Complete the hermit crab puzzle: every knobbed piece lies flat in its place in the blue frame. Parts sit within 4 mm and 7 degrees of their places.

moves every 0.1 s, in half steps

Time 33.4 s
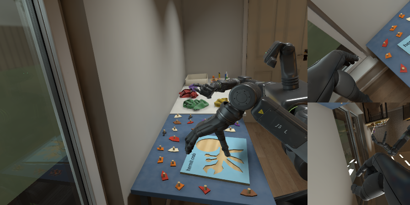C518 R553571523410456494490533406011t515528624i515565625m506543574r490540566l479539560e660591597 L535590385500600500589500455096t515512623i521394624m504394625r487393622l472396602e605586332

R453528555401534428500
R469550545400532426500
R485568536402534426500e484504500
R497576528407536428500e484498500
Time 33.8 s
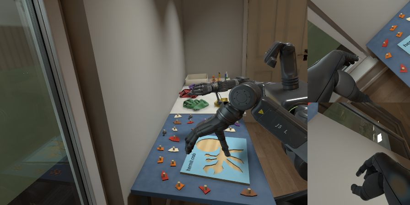C518 R547586534406519528467472410011t515528624i515565625m506543574r490540566l479539560e656592597 L535590385500600500589500455096t515512623i521394624m504394625r487393622l472396602e605586332

R510580520415536432500e484496498
R522582512423538436500e484496498
R532580509431540439500e486496498
R540576505439540443500e486496496
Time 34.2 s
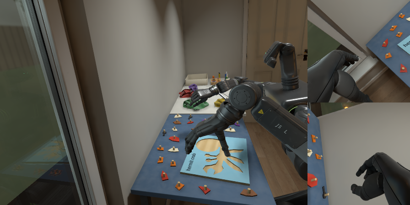C518 R553606536436573525428455447011t515528624i515565625m506543574r490540566l479539560e653592597 L535590385500600500589500455096t515512623i521394624m504394625r487393622l472396602e605586332

R546568501447540447500e486496496
R550562499455540449500e484496496
R550552497465538455500
R550546497471536459500
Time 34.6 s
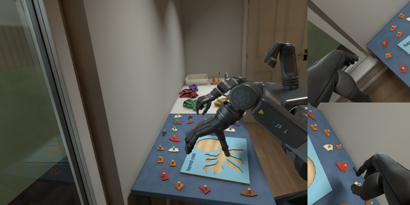C518 R565620535472595512405474483011t515528624i515565625m506543574r490540566l479539560e650591596 L535590385500600500589500455096t515512623i521394624m504394625r487393622l472396602e605586332

R546538497477532464500
R542530499483528470500
R538522499487522476500
R532516501490518480500
